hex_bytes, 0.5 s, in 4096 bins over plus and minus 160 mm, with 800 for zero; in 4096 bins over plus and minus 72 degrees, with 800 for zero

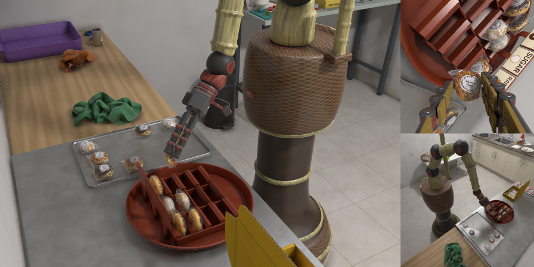R -78 668 983, -47 72 -51, -6 -60 -79, 46. Base. Camera 778, -1 53 85, 100 1 0

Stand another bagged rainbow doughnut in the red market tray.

88A97B9927D980E394A80800800800
